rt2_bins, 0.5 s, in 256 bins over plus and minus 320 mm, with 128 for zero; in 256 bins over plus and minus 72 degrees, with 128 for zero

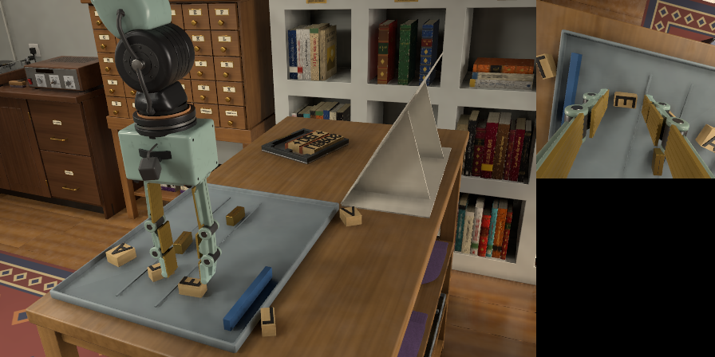R 140 -670 70, 0 0 -100, -9 100 0, 59. Camera -442 -1117 533, 82 40 -41, 42 -91 -6

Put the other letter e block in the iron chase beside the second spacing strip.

0 128 128 120 128 128 130 179
